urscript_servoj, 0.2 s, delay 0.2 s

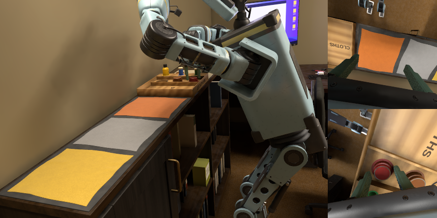R joints 121 46 -87 127 101 -94 137, 372 -174 44, 0 -1 -100, 82 57 -1, 55. L joints 140 41 -75 104 122 -115 73, 385 197 259, 0 0 -100, 0 100 0, 110. Torso joints 450. Base. Camera -106 1345 429, 38 -86 -33, -92 -37 -10
servoj([2.1050, 0.8024, -1.5211, 2.2194, 1.7623, -1.6430, 2.3845]) # right
rq_move(128) # right
servoj([2.4508, 0.7177, -1.3172, 1.8149, 2.1325, -2.0133, 1.2750]) # left
rq_move(0) # left
set_torso([0.450])
set_base([0.000, 0.000, 0.0000])

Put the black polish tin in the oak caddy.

servoj([2.1924, 0.8453, -1.4361, 2.1693, 1.8990, -1.7472, 2.3263]) # right
rq_move(124) # right
servoj([2.4515, 0.7150, -1.3174, 1.8146, 2.1331, -2.0128, 1.2772]) # left
